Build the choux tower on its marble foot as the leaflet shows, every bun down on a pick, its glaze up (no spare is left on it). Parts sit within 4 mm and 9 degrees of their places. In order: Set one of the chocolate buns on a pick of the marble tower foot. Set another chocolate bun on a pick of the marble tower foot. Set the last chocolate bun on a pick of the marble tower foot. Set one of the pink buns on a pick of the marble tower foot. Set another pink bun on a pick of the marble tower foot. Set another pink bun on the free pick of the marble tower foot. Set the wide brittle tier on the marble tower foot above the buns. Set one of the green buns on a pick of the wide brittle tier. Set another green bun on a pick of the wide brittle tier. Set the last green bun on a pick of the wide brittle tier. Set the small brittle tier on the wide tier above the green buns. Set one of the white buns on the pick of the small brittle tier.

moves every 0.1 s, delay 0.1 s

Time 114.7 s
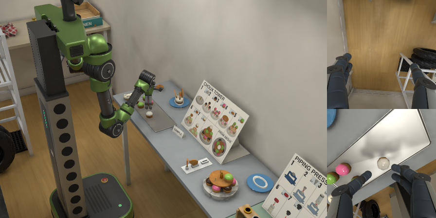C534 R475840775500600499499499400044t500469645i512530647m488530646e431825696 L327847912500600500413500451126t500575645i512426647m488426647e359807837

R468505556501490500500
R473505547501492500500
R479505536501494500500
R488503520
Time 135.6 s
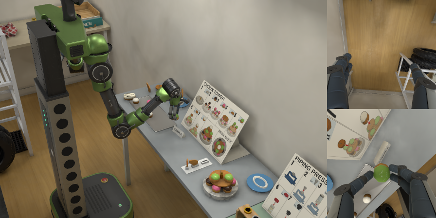C534 R520830723499600500461500408034t500474645i512524646m488525646e445824690 L327847912500600500413500451126t500575645i512426647m488426647e359807837

R530495440499515500500
R530495440499515500500
R530495440499515499500
R530496440499516499500
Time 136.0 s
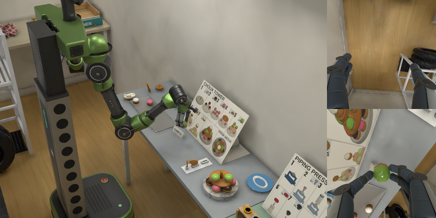C534 R531828702499600501444500417034t500474645i512524646m488525646e452822685 L327847912500600500413500451126t500575645i512426647m488426647e359807838

R530496440499516499500i500498499m500497500
R530495440499516500500
R530495440500515500500
R530495440500515500500
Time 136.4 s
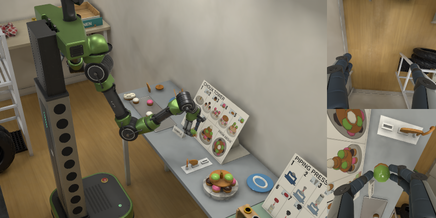C534 R543827681499600500429500430033t500474645i512524646m488524647e461818679 L327847912500600500413500451126t500575645i512426647m488426647e359807838

R530495440500515499500
R530495440499515499500
R529495440499516499500
R529495440499516500500
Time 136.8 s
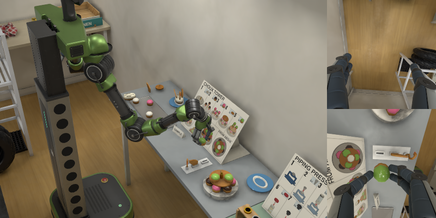C534 R554825660500600501417500444033t500474645i512524646m488524647e470813670 L327847912500600500413500451126t500575645i512426647m488426647e359807838

R529495440499516500500
R530496440499515500500
R529497442500515499500
R525498451500513499500
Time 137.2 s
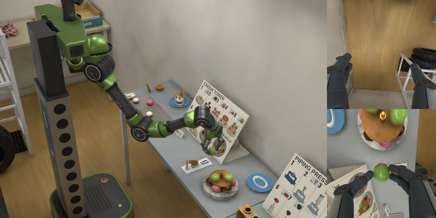C534 R565824638499600500408499461033t500474645i512524646m488524647e479805661 L327847912500600500413500451126t500575645i512426647m488426647e359807838

R518499462499510499500
R510499479
R504499491
hold
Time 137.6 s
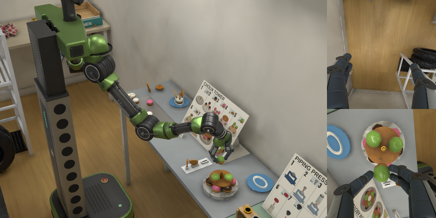C534 R571824626499600500404500472033t500474645i512523646m488524647e483800656 L327847912500600500413500451126t500575645i512426647m488426647e359807838

hold
R499500500
hold
hold
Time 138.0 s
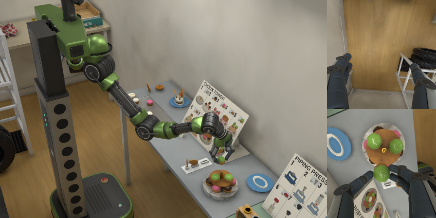C534 R571824626500600500404500472033t500474645i512523646m488524647e483800657 L327847912500600500413500451126t500575645i512426647m488426647e359807837

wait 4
R499500500
hold
hold
R500499500
hold
hold
R500510495500502500500
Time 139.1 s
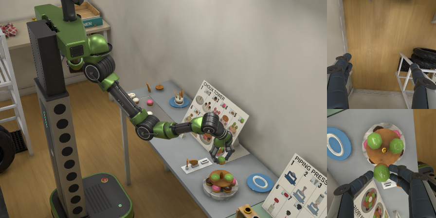C534 R571824626500600500404500472033t500474645i512523646m488524647e483800657 L327847912500600500413500451126t500575645i512426647m488426647e359807837

R501520491500504500500
R500525491501504500500
R500522495
R499518498
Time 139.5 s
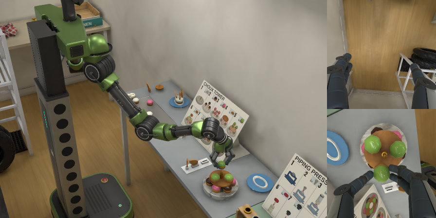C534 R572831624499600501403500475033t500474645i512523646m488524647e481801657 L327847912500600500413500451126t500575645i512426647m488426647e359807838

R499515500
R499511500
R500509500
R499507500
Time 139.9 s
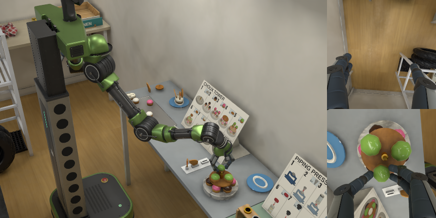C534 R572836624500600501403500475033t500474645i512523646m488524647e480802657 L327847912500600500413500451126t500575645i512426647m488426647e359807838

R499506500
hold
hold
hold
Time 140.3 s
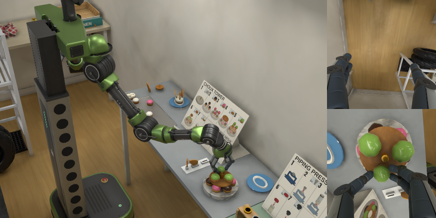C534 R572838624500600501403500475033t500474645i512523646m488524647e480802657 L327847912500600500413500451126t500575645i512426647m488426647e359807837

R499500499m500498500
Rt500501500i500499500m500499500
Rt500499500i500501500m500501500
Rt500498500i500503500m500502500
Rt500496500i500504500m500504500
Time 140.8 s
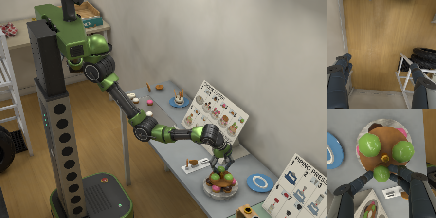C534 R572838624500600501403500475034t500473645i512524646m488525647e480802657 L327847912500600500413500451126t500575645i512426647m488426647e359807837

Ri500504500m500504500
Ri500503500m500504500
Ri500503500
R500498500
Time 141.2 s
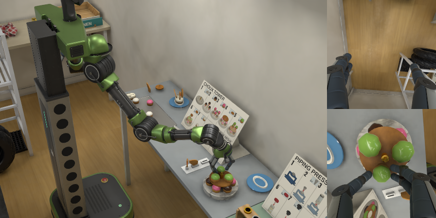C534 R572838624500600501403500475042t500470645i512528646m488529647e480802657 L327847912500600500413500451126t500575645i512426647m488426647e359807838

R500490500t500499501i500502501
R499481502
R493480515500498500500
R487484532500495500500
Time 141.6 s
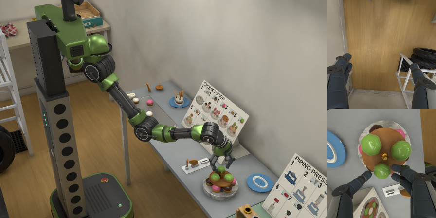C534 R571833625500600500403500475044t500469646i512530647m488530647e480802658 L327847912500600500413500451126t500575645i512426647m488426647e359807837

R482490549500492500500
R479492558500491500500
R478494563500491500500
R477495563500491500500
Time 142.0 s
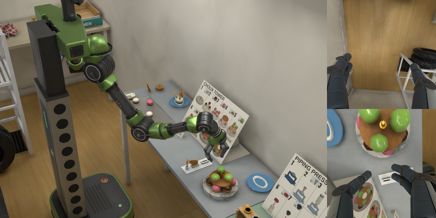C534 R564830645500600500406500465044t500469646i512530647m488530647e474809667 L327847912500600500413500451126t500575645i512426647m488426647e359807837

R477496563501490500500
R477496562501490501500
R477496563501490501500
R477496563501491501500
